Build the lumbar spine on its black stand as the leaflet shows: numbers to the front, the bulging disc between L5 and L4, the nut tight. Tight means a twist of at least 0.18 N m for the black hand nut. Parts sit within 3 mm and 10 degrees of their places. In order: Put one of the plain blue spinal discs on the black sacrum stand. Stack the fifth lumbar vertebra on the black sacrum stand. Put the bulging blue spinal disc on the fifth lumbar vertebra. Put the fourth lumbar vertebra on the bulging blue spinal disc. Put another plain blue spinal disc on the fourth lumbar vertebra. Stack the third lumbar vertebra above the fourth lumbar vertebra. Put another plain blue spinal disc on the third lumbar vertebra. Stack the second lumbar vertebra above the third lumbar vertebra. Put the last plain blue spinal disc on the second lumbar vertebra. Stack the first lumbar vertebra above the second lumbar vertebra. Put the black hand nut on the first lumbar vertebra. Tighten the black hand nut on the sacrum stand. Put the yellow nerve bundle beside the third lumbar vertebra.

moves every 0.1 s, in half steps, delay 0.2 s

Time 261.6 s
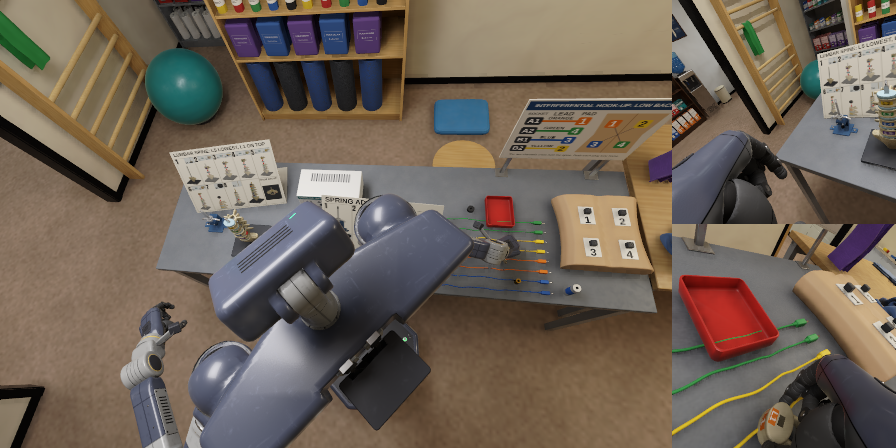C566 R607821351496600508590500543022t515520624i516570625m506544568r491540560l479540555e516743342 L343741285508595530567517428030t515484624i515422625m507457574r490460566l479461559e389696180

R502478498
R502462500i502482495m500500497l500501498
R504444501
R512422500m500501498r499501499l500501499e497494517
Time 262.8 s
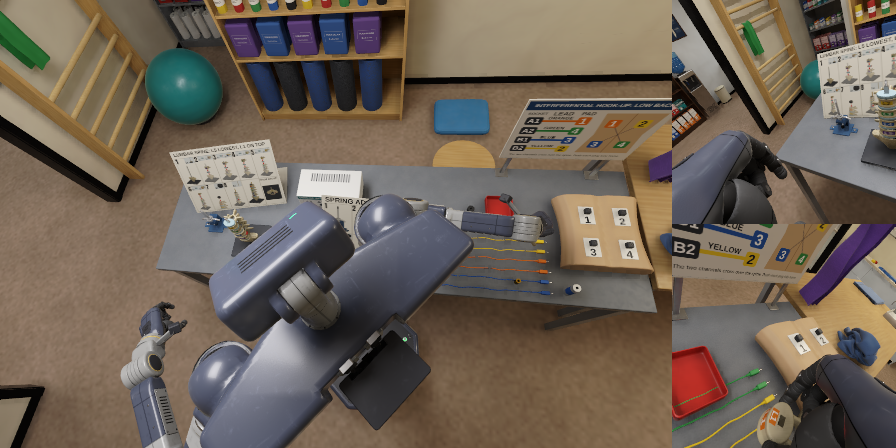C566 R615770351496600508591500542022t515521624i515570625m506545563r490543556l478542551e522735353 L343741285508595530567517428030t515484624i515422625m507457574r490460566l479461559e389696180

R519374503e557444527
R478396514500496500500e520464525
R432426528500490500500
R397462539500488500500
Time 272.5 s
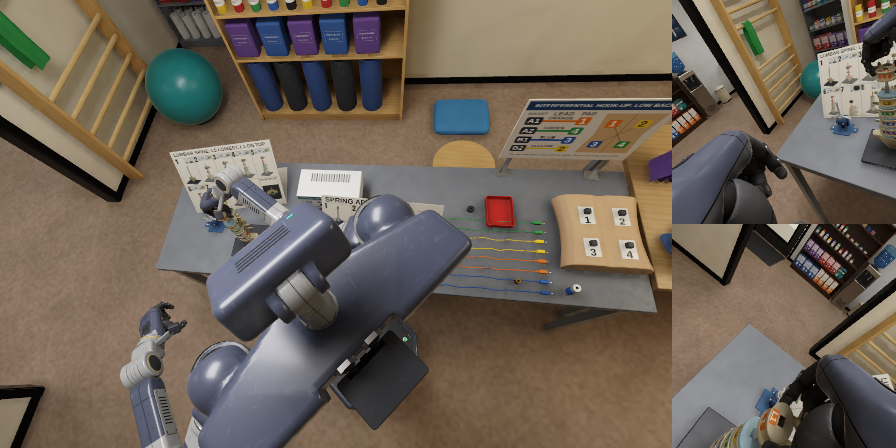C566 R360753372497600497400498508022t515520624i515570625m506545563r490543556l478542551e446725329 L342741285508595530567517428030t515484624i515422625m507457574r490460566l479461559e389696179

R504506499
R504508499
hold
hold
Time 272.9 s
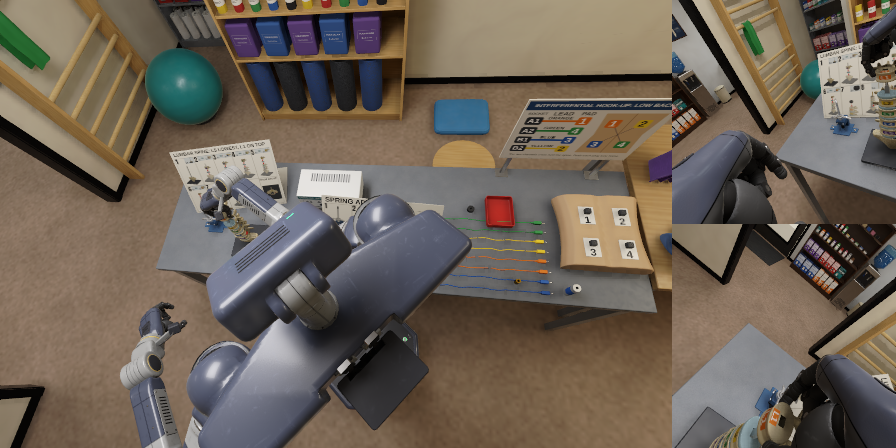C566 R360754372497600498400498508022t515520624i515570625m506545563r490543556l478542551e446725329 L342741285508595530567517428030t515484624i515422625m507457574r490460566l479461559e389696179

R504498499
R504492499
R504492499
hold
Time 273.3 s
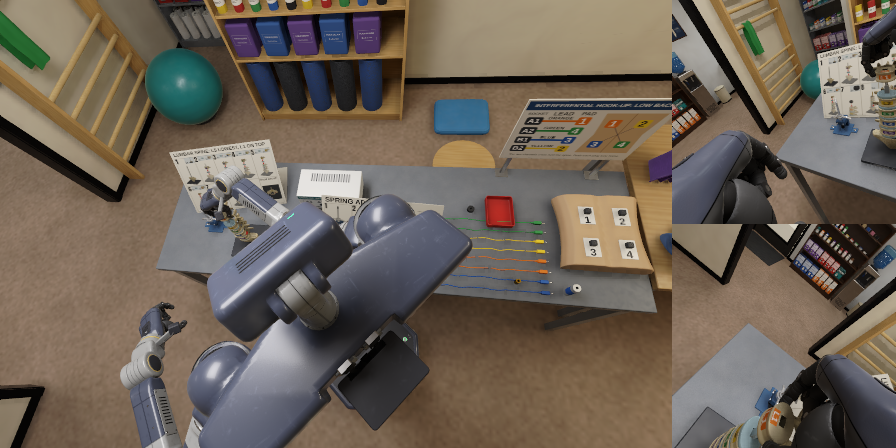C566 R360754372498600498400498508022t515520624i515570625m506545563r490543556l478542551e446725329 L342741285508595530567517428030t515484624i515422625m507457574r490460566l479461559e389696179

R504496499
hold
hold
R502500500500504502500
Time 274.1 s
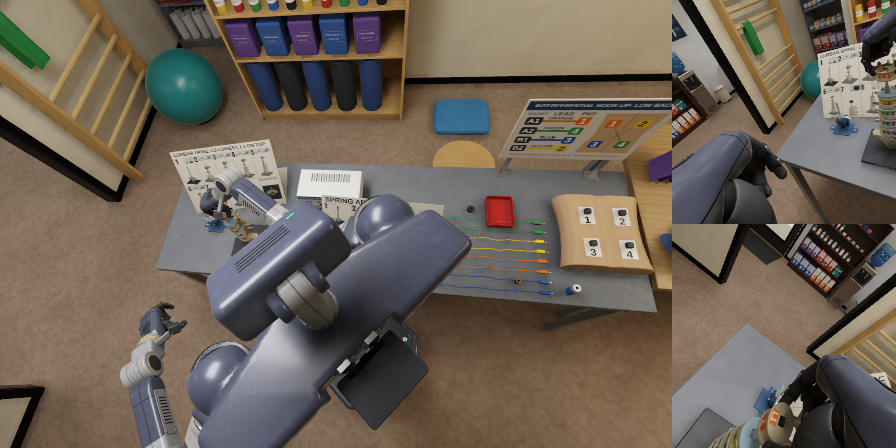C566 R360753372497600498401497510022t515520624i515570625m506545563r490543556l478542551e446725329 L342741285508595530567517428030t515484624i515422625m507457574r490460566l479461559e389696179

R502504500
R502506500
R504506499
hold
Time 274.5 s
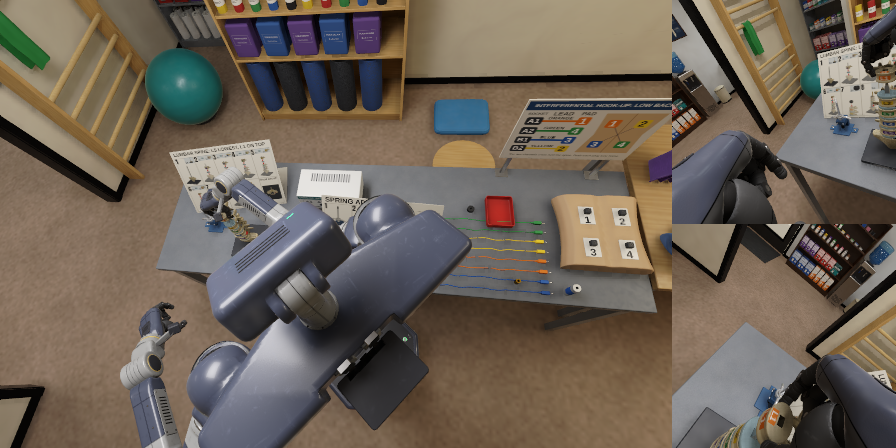C566 R360754372497600498401497511022t516520625i515570625m506545563r490543556l478542551e446725328 L342741285508595530567517428030t515484624i515422625m507457574r490460566l479461559e389696179

Rt500518496
hold
hold
R502506502
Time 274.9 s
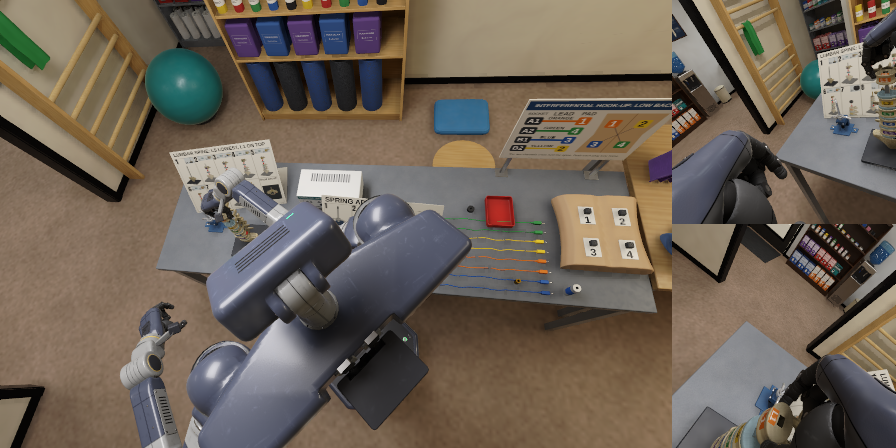C566 R360755372497600498401497511022t516520625i515570625m506545563r490543556l478542551e447726328 L342741285508595530567517428030t515484624i515422625m507457574r490460566l479461559e389696179

R502514502
R504516501
R504514501
R504516501
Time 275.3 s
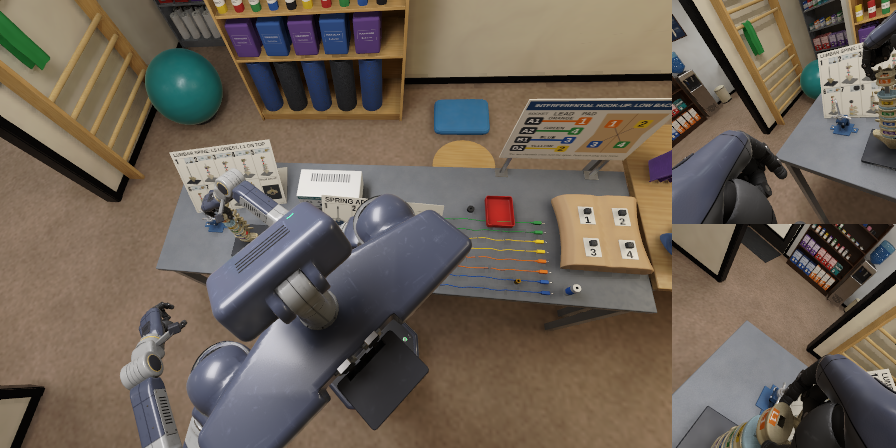C566 R360756372497600498401498510022t516520625i515570625m506545563r490543556l478542551e447726328 L342741285508595530567517428030t515484624i515422625m507457574r490460566l479461559e389696179

R504522501
R504530501
R506536501
R506530501500496498500
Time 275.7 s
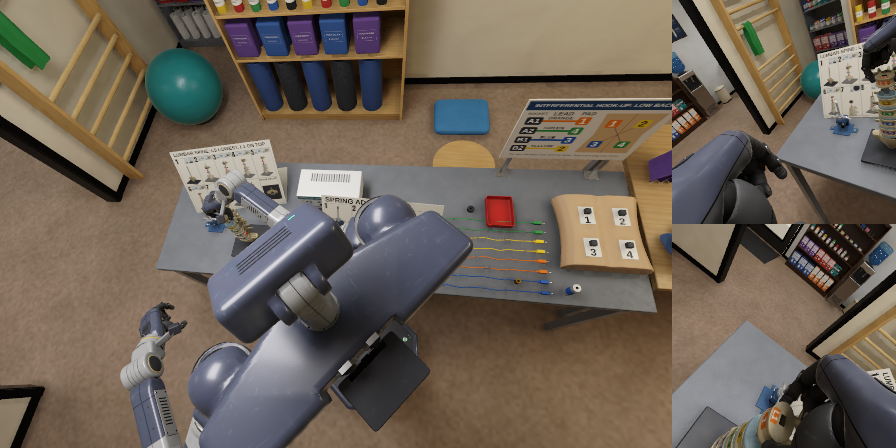C566 R360758372496600498401496511022t516520624i515570625m506545563r490543556l478542551e447726329 L343741285508595530567518428030t515484624i515422625m507457574r490460566l479461559e389696179

R506522499500494498500
R506518499500494498500
hold
hold
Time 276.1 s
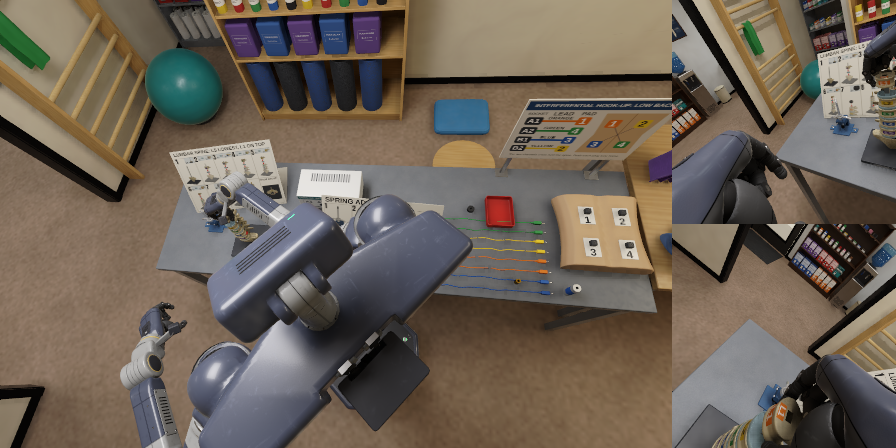C566 R360761372497600498400497509023t516520624i515569625m506545563r490543556l478542551e448727329 L342741285508595530567517428030t515484624i515422625m507457574r490460566l479461559e389696180

R506514499
R506510499
R506506499
R506504499
R506500499
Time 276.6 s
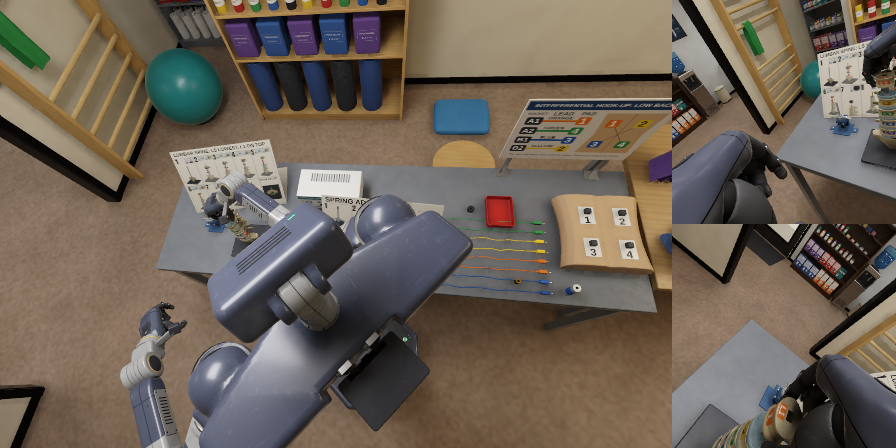C566 R360761372497600498400497507023t516520624i515570625m506545563r490543556l478542551e448727329 L342741285508595530567517428030t515484624i515422625m507457574r490460566l479461559e389696180

R504490499
hold
R502494500
hold
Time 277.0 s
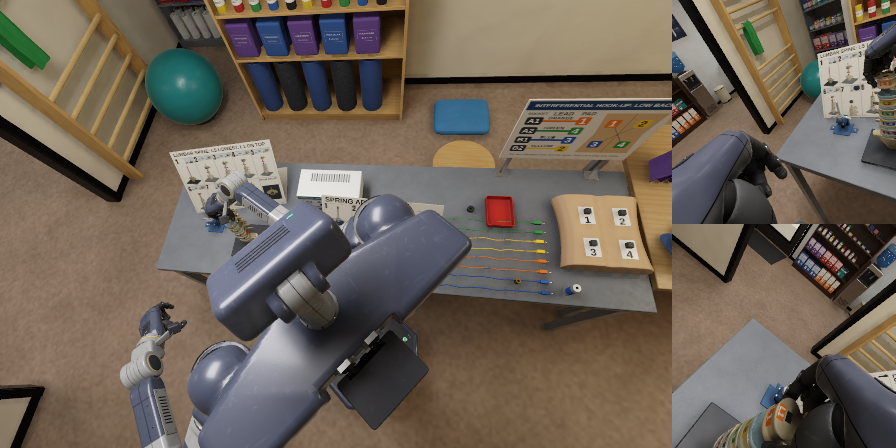C566 R360761372498600498400498507023t516520625i515569625m506545563r490543556l478542551e448727329 L342741285508595530567517428030t515484624i515422625m507457574r490460566l479461559e389696179

R504496501
hold
hold
R504498499500506500500
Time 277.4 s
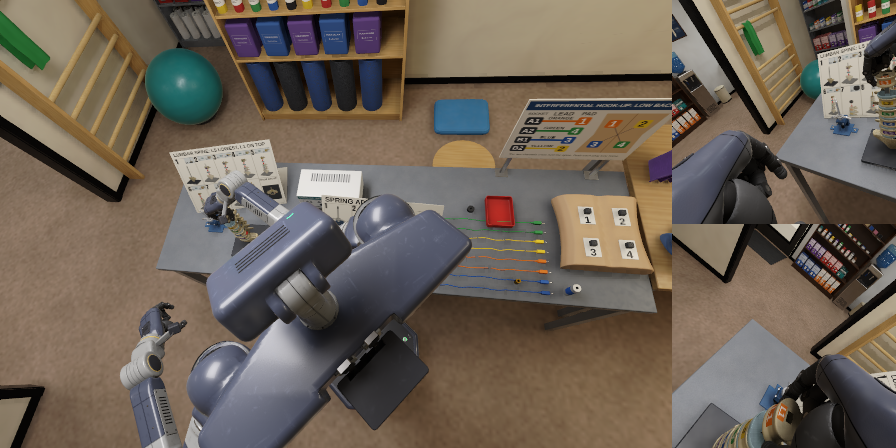C566 R360760372498600498400498507023t516520625i515570625m506545563r490543556l478542551e448727329 L342741285508595530567517428030t515484624i515422625m507457574r490460566l479461559e389696179

R504498499500512502500
R504500499
R504502501500502500500
R502506502
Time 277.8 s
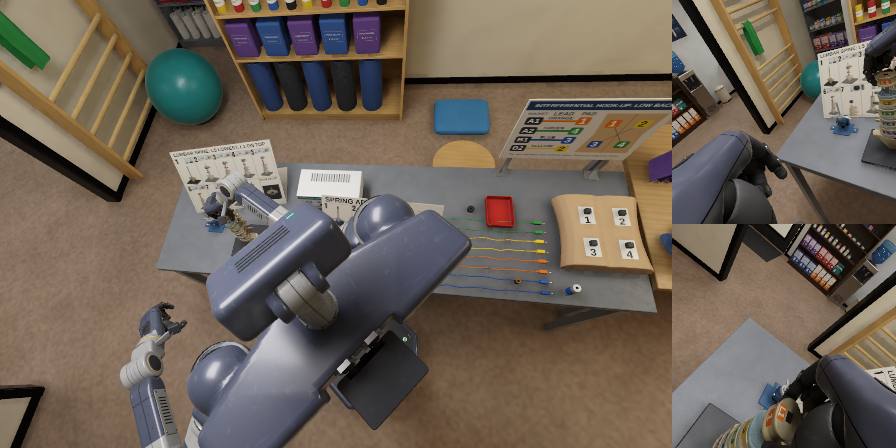C566 R360760372497600498401497511023t516520625i515570625m506545563r490543556l478542551e448727328 L342741285508595530567517428030t515484624i515422625m507457574r490460566l479461559e389696179

R502506500
R504504499
R504502499
hold
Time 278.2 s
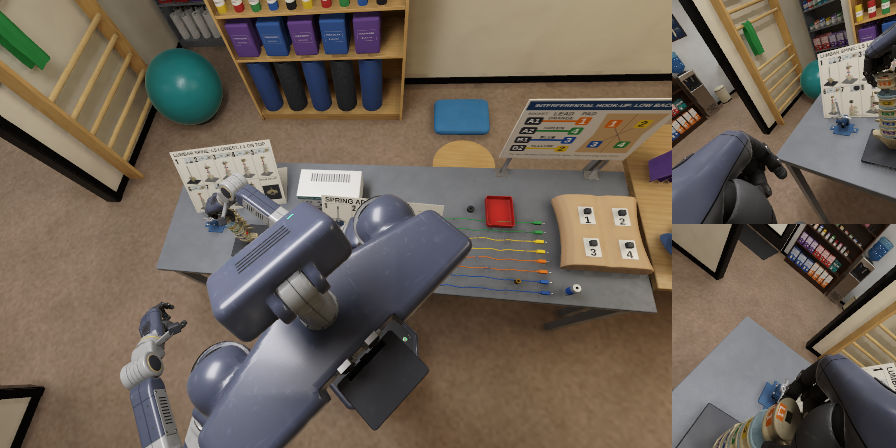C566 R360761372497600498401497512023t516520625i515570625m506545563r490543556l478542551e448728328 L342741285508595530567517428030t515484624i515422625m507457574r490460566l479461559e389696179

hold
R502500502
hold
hold
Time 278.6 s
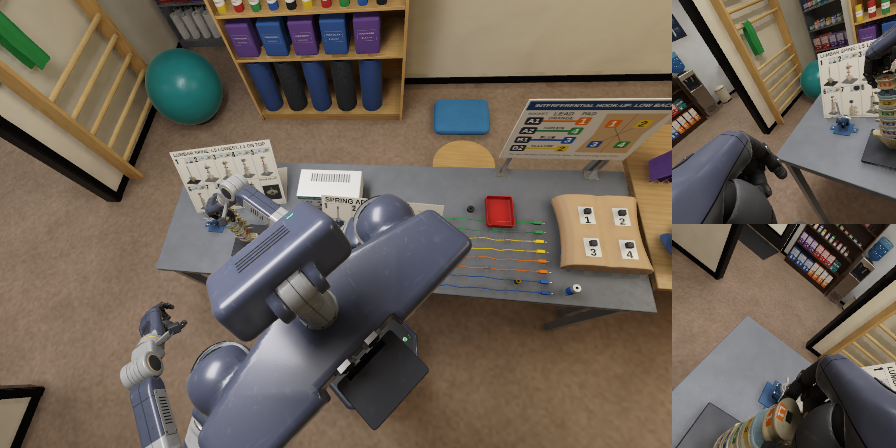C566 R360762372497600498401497512023t516520625i515570625m506545563r490543556l478542551e449728328 L342741285508595530567517428030t515484624i515422625m507457574r490460566l479461559e389696179

R504502499
R504506499
R504510499
R502510502
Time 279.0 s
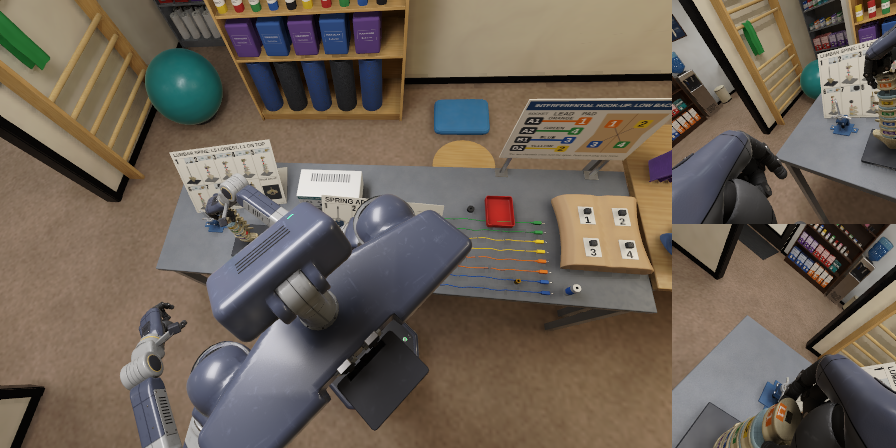C566 R360763372497600498401497512023t516520625i515570625m506545563r490543556l478542551e449728328 L342741285508595530567517428030t515484624i515422625m507457574r490460566l479461559e389696179

R502508502
R504508499
R504508499500498500500
R502506500500496500500
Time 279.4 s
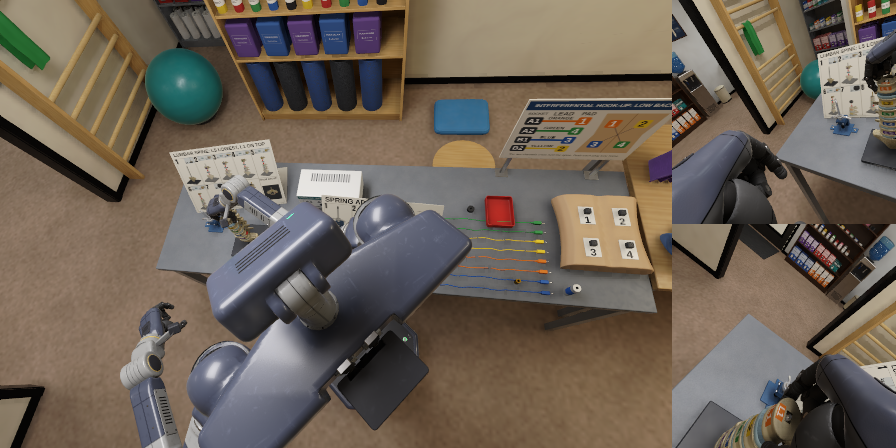C566 R360765372497600498401497512023t516520625i515569625m506545563r490543556l478542551e449728328 L342741285508595530567517428030t515484624i515422625m507457574r490460566l479461559e389696179

R502502502500496500500
hold
hold
Rt499514497i501488497
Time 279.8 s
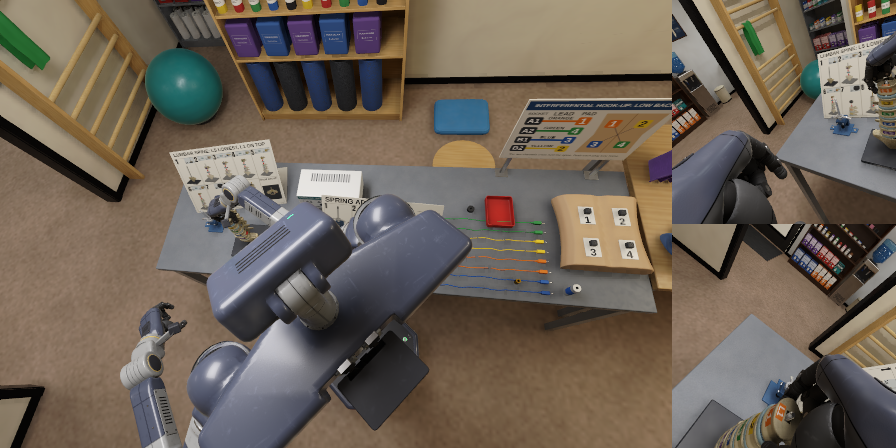C566 R360766372497600498401498510023t516520625i515569625m506545563r490543556l478542551e449728329 L342741285508595530567517428030t515484624i515422625m507457574r490460566l479461559e389696179

Rt500505499i501496499
Rt500499500i500501500
Rt500498500i500502500
Rt500497500i500503500
Rt500496500i500504500
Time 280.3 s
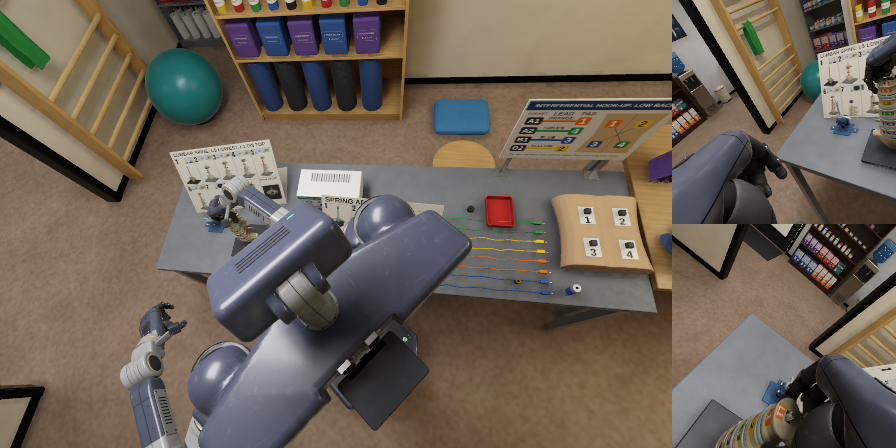C566 R360766372497600498401498510025t516518625i515571625m506545563r490543556l478542551e449728329 L342741285508595530567517428030t515484624i515422625m507457574r490460566l479461559e389696179

Rt500489500i500514501m500499505r500498503l501498503
Rt499484500i500520501m500499506r500499503l500499503
Ri500516500m500500506r500498506l500499504
Rm500500506r500499504l500499502
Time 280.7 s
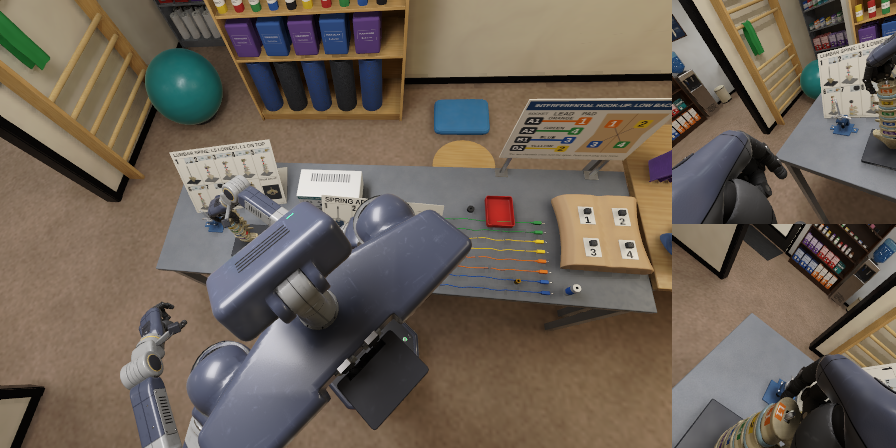C566 R360766373498600498401498510038t516510625i515582626m506544565r490542558l478541553e449728329 L342741285508595530567517428030t515484624i515422625m507457574r490460566l479461559e389696179

Rt500498500m500500505r500500502l500500502
R502496500m500499504r500500502l500500502
R502494500r500500502
R504488499m500500501l500500502
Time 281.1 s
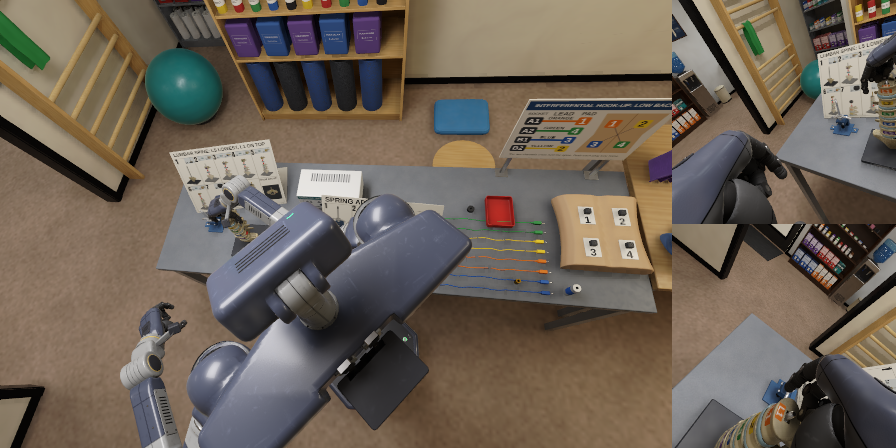C566 R360766373498600498401498510054t515500625i515593625m506544573r490541562l478540556e449728329 L342741285508595530567517428030t515484624i515422625m507457574r490460566l479461559e389696179

R504482499r500500502
R502470500l501500501
R502462500
R504462499r500499501l501499501
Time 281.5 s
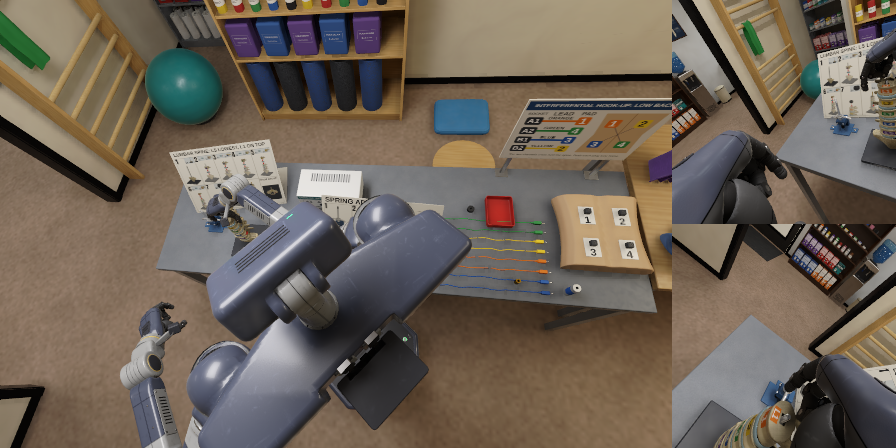C566 R360763372498600498401498510054t515500625i515593625m506544574r490541565l478540558e449728329 L342741285508595530567517428030t515484624i515422625m507457574r490460566l479461559e389696179

R504466499
R502474500
R502482500
R504490501
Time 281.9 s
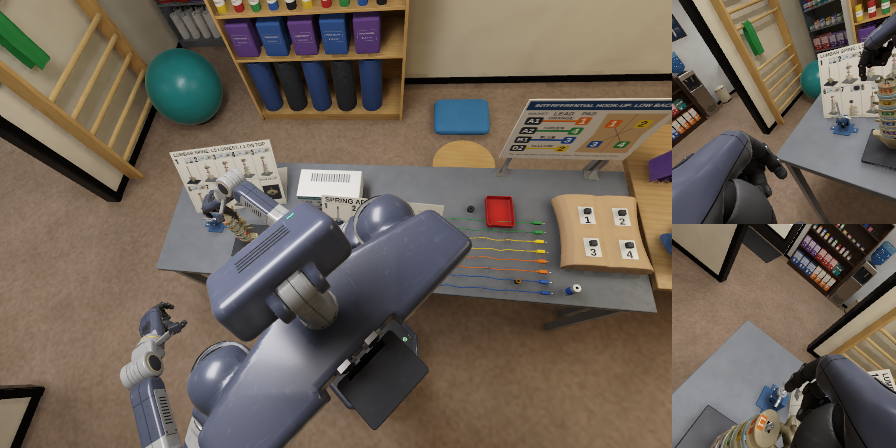C566 R360756372497600498401498510054t515500625i515593625m506544574r490540566l479539559e447726329 L342741285508595530567517428030t515484624i515422625m507457574r490460566l479461559e389696179

hold
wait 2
Ri500501500m500500501
Rt500497500i502504500m499501511
Rt500493500i505508500m499510532
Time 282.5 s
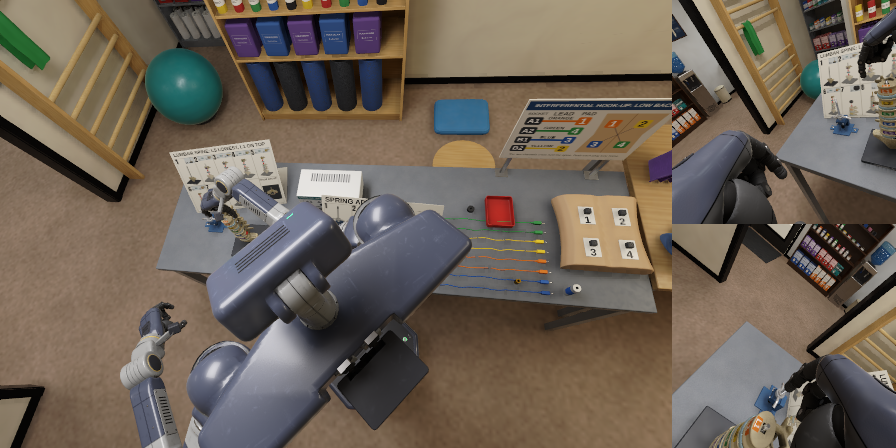C566 R360754373498600498401498510054t515500625i515593625m506544574r490540566l479539559e447726329 L342741285508595530567517428030t515484624i515422625m507457574r490460566l479461559e389696179

Rt500490499i506510499m499539546
Rt500492498i506508499m501559536
Rm501543516
Rm501524502
